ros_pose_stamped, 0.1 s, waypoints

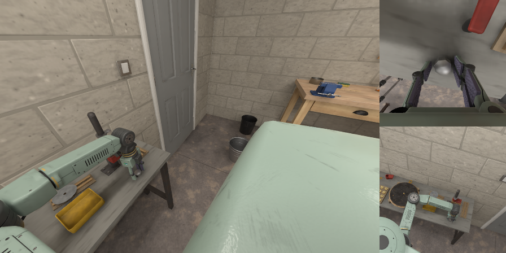R 682 -227 21, 0 0 -100, 43 -90 0, 50. Base. Camera 209 -70 613, 49 -65 -58, -80 -61 0
pose: {position: {x: 0.6821, y: -0.2274, z: 0.0214}, orientation: {x: -0.976, y: -0.218, z: 0.001, w: 0.001}}
gripper: {position: 0.0503}
base: {forward: 0.0000, left: 0.0000, turn_left: 0.000}

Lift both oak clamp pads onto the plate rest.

pose: {position: {x: 0.6836, y: -0.2262, z: 0.0427}, orientation: {x: -0.976, y: -0.219, z: 0.001, w: 0.001}}
base: {forward: 0.0000, left: -0.0001, turn_left: 0.000}
